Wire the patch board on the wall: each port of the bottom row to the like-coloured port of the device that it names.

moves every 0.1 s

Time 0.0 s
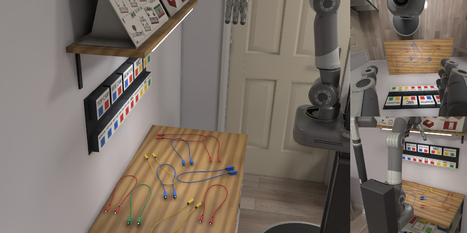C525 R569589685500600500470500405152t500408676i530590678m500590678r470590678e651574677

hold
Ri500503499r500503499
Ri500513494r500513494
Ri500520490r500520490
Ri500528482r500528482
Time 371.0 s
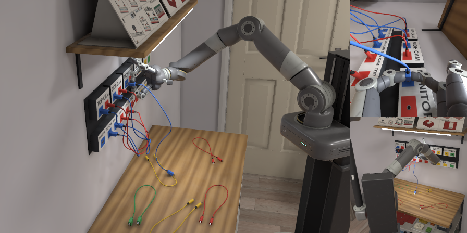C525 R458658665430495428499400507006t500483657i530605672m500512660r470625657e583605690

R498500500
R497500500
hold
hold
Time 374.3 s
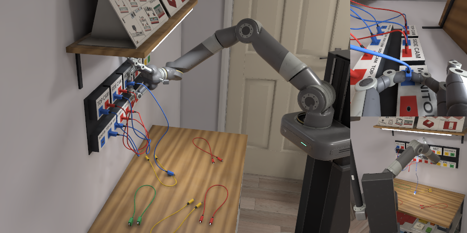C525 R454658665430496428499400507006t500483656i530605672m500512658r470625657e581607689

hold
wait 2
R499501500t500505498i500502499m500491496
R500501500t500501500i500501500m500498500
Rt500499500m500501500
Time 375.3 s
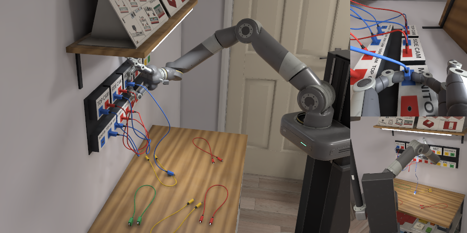C525 R454658665430495428499400507013t500479656i530604673m500516658r470625657e581607690

Rt500499500m500502500
hold
hold
hold
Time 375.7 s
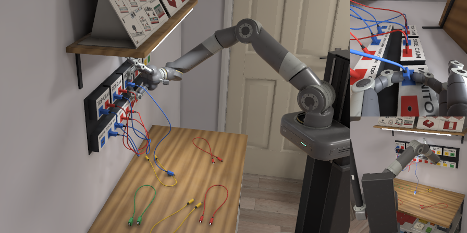C525 R454658665430495428499400507016t500478656i530606672m500517658r470625657e581607690

hold
hold
hold
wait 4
Rt500505502i500518485m500497502
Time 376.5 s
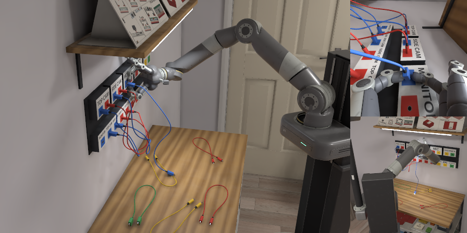C525 R454658665430495428499400507016t500478656i530606671m500517658r470625657e581607690

hold
Rt500500502i500516487
Rt500501500i500507494m500498499r500499501
Rt500505497i500498502m500491495r500495505
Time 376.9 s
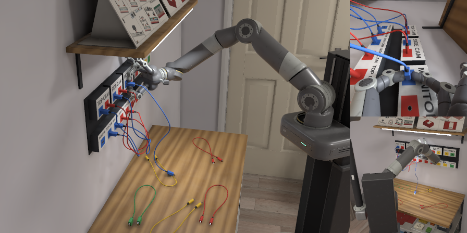C525 R454658665430495428499400507011t500480658i530624657m500515660r470625657e581607690

Rt500508495i500493506m500488492r500493506
Rt500506497i500492506m500492495r500493506
Rt500507497i500492506m500491496r500492506
R501500500i500492506r500492506
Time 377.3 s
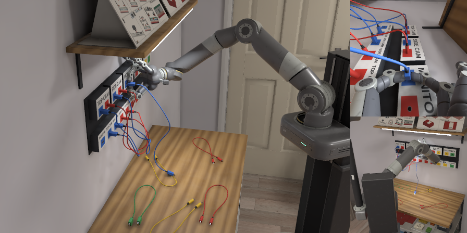C525 R454658665430495428499400507007t500482657i530616664m500513658r470617663e581607690

R502500500i500492505r500492506
R504500499i500492505r500492505
R508500498t500507497i500492505m500490495r500492505
R513502497i500492505m500489494r500492505
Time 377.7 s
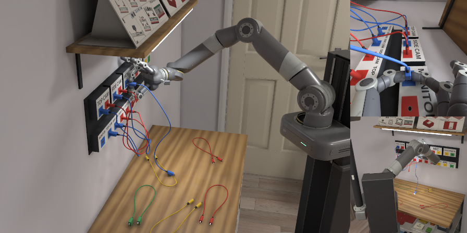C525 R455658665430495428499400507007t500483657i530608669m500513659r470609669e582606690

R519505496i500492504r500492505
R525509494i500491504
R529510494i500493504m500490495
R530511494
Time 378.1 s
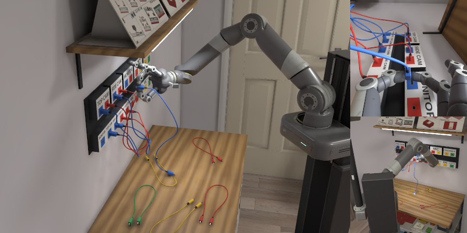C525 R464661663430495429499400507007t500483657i530598674m500513659r470600674e587602690

R528511493t500507497m500488494
R522509495t500508496m500487493
R513505497i500499500
R506502499t500507497
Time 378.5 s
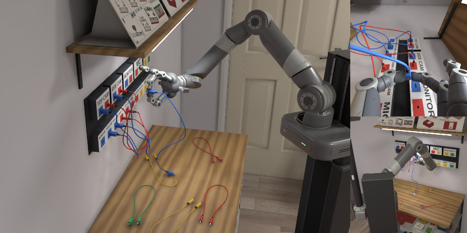C525 R475665661430495429499400507006t500483657i530595676m500513659r470600675e591598691

Rm500488494
hold
hold
hold
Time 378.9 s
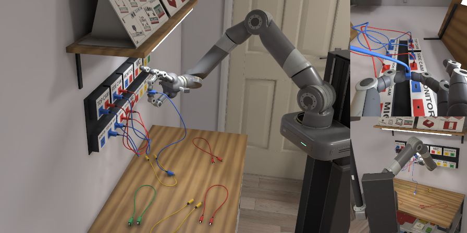C525 R476666660430495428499400507006t500483657i530595676m500513659r470600675e591598691

hold
R504503500502500500500
R509507501505500501500m500489494
R521515503512499503500
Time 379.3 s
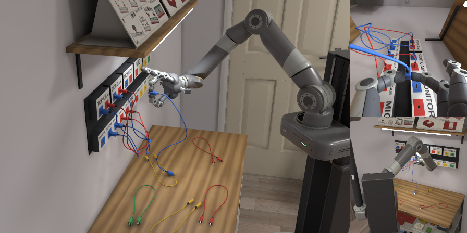C525 R477667661430497428499400505006t500483657i530595676m500513659r470600675e591598690

R533524505518499504500
R541529506522498505500
R544532506525497505500
R544534506526495505500
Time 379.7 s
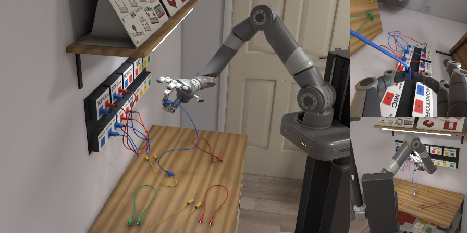C525 R494680663432515429507404472006t500483657i530595676m500513659r470600675e596591686

R544535506526493505500
R540537506525492505500
R536539505525492504500
R530542504525491504500
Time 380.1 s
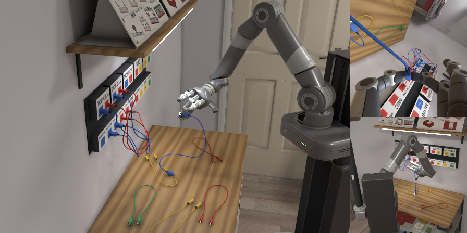C525 R512697666437536432520422440006t500483657i530595676m500513659r470600675e597587681

R525545503524490504500
R519548502523489503500
R515549502523488502500
R513550501522487502500
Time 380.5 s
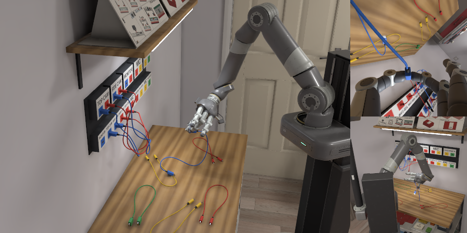C525 R522718667444556438536449422006t500483657i530595676m500513659r470599675e591591679

R513551501522487502500
R512551501521486502500
R512550501520485501500
R511548501519486500500
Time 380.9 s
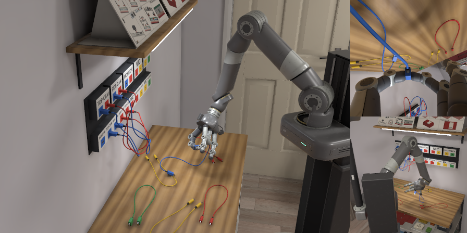C525 R527741668455572447555475420006t500483657i530595676m500513659r470599675e580599677

R510545501517487500500
R508539500513490500500
R506532500509493500500
R503524500
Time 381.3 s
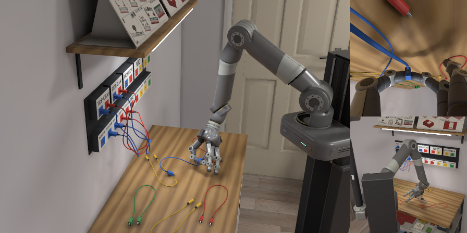C525 R531759668462581455567491427006t500483657i530595676m500513659r470599675e571608674

R501519500
R500516501
R500514500
R502513499
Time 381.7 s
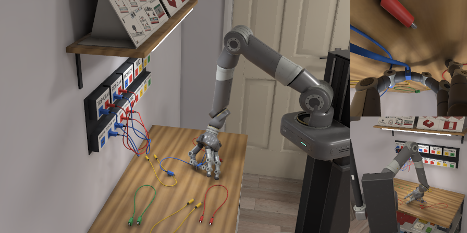C525 R531765669464581454567489427006t500483657i530599674m500513659r470599675e568613676

R502511498503499502500
R502509498
hold
hold
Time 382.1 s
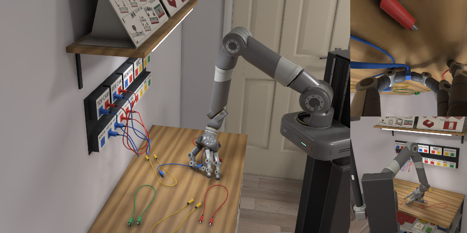C525 R531766669467582454567486427006t500483657i530602672m500513659r470599675e567615675

hold
Ri500495503r500500499
Rt500505498i500498502m500491496r500504497
Rt500501499i500506497m500498498r500513492
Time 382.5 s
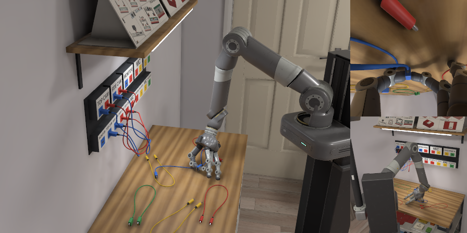C525 R531766669467582454568486428006t500483657i530604672m500513659r470599674e567615675

Rt500496500i500511493m500505500r500516490
Rt500495501m500506501r500516489
Rt500495501i500508494m500506501r500515489
Rt500496501i500509493r500511491
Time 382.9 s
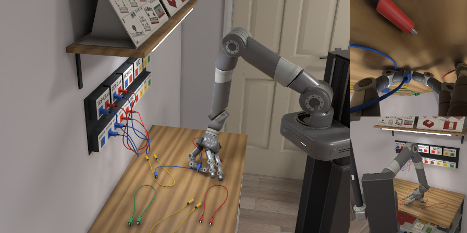C525 R531767669465582455567489427015t500479658i530616663m500518660r470618663e567615676

Ri500510492m500502500
Rt500497501i500509492
Ri500508492
Rt500498501i500502499
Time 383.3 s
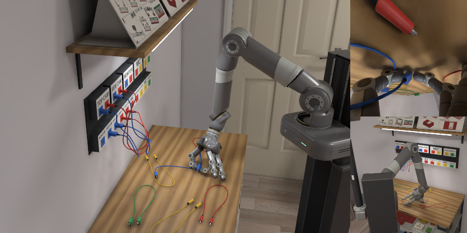C525 R532767669464582456568491427019t500478657i530626656m500520660r470624657e567615676

Ri500498502m500499500
hold
Rt500500501m500498500
Rt500505500m500495500
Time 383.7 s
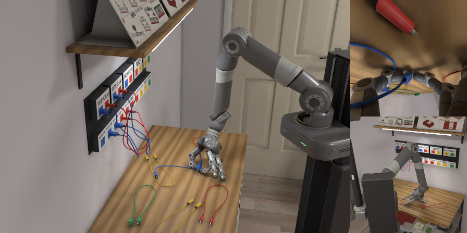C525 R531767669463582456568492427019t500477658i530625656m500519660r470624657e567615676

hold
Rt500505500m500495500
Rt500500499m500498499
Rt500508496i500495504m500486492r500496504
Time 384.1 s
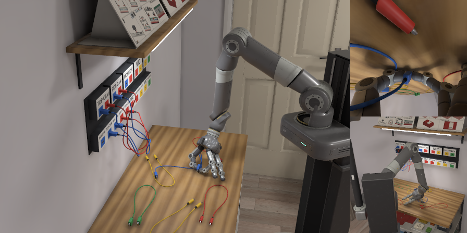C525 R531767669463582456568492427011t500481658i530625656m500516661r470624657e567615676

Rt500515491i500493506m500475484r500493506
Rt500518489i500493506m500471480r500493506
Rt500516491i500492506m500474482r500492506
Rt500514493i500492506m500475484r500492506
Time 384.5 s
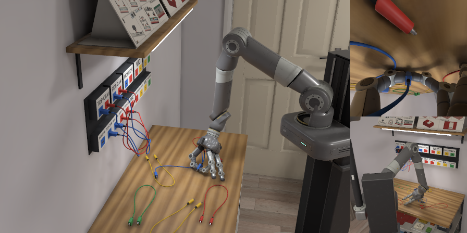C525 R532767669463582456568491427005t500484655i530622659m500513659r470617663e567615676

Rt500513494m500476486r500492506
Rt500512494i500492506m500478486r500492505
Rt500511495m500479487r500492505
R499499500t500510495m500481488r500492505
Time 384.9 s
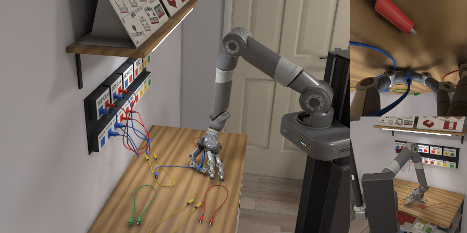C525 R532767668464582456568491427005t500484656i530620660m500513660r470608670e567615676

R499497500t500508496i500492506m500483489r500492505
R499490501i500492506m500484490r500492504
R500482501t500507497i500492505m500485491r500495502
R500476499i500492505r500497501
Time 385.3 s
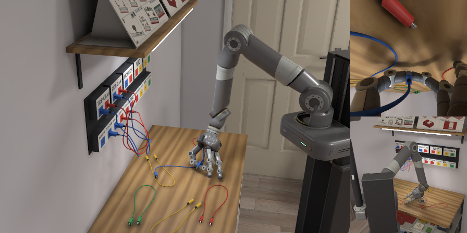C525 R531763669463582456568491427006t500484656i530612666m500513660r470598675e569611674

R500473498i500492505r500496501
R498476494500497500500i500492504
R497482489500494499500i500493504
R494491481501490498500i500493504
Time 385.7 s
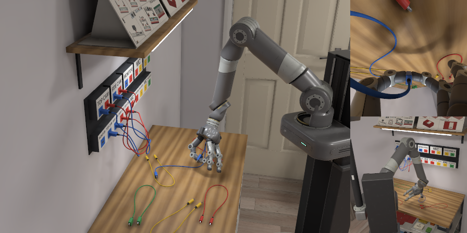C525 R531753667464582455570492429006t500484656i530604671m500513660r470595676e573603670

R492501472501485498500
R490507467501483498500i500495503m500486491
R489509465501482498500t500506497i500495503
R490510464500481498500
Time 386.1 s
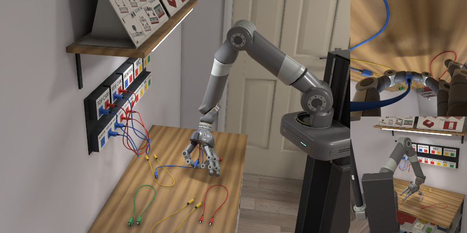C525 R527755653480584450586490449006t500484656i530597675m500513660r470594676e568605661

R490510464499482499500
R491509468499484499500
R493507474499487499500t500507497m500485491
R495504483499491500500
